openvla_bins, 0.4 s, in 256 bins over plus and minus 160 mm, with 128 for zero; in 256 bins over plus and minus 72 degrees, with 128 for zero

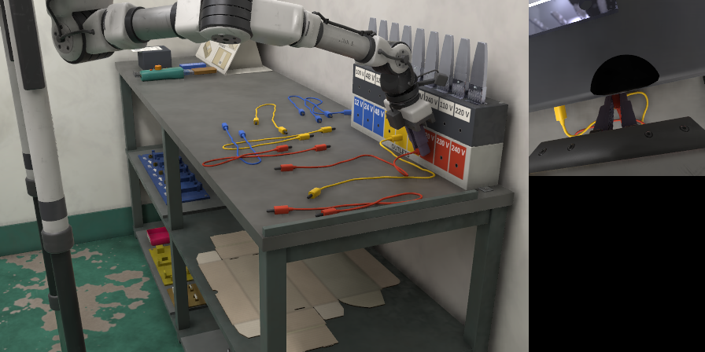R 341 -61 1365, 39 79 46, 35 34 -87, 13. Base. Camera 489, -1 -93 -36

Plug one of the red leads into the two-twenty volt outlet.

123 129 126 128 128 128 1 128 128 128
